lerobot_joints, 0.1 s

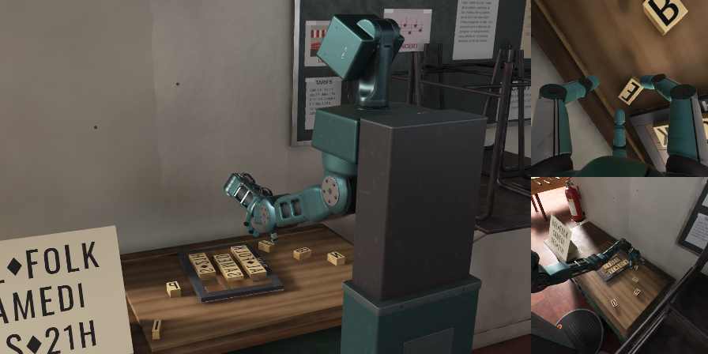R joints -1 58 40 -57 -75 -108, 707 -132 71, 13 -33 -93, -36 86 -36, 69, tips 0 -43 152, 37 21 152, -37 22 152. Torso joints 541. Base. Camera -847 669 765, 86 -43 -28, -45 -89 1
{"j1.pos": -0.7, "j2.pos": 57.6, "j3.pos": 39.7, "j4.pos": -57.4, "j5.pos": -75.0, "j6.pos": -107.6, "grip.pos": 47, "thumb_x.pos": 0.0, "thumb_y.pos": -42.8, "thumb_z.pos": 152.4, "index_x.pos": 37.2, "index_y.pos": 21.5, "index_z.pos": 152.4, "middle_x.pos": -37.3, "middle_y.pos": 21.5, "middle_z.pos": 152.4, "t1.pos": 541.4, "forward.pos": 0.0, "left.pos": 0.0, "turn_left.pos": 0.0}

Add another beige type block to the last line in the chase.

{"j1.pos": -0.6, "j2.pos": 58.9, "j3.pos": 33.9, "j4.pos": -58.7, "j5.pos": -73.0, "j6.pos": -103.3, "grip.pos": 47, "thumb_x.pos": 0.0, "thumb_y.pos": -43.0, "thumb_z.pos": 152.5, "index_x.pos": 37.5, "index_y.pos": 21.9, "index_z.pos": 153.0, "middle_x.pos": -37.5, "middle_y.pos": 21.9, "middle_z.pos": 153.0, "t1.pos": 541.4, "forward.pos": 0.2, "left.pos": 0.0, "turn_left.pos": 0.0}
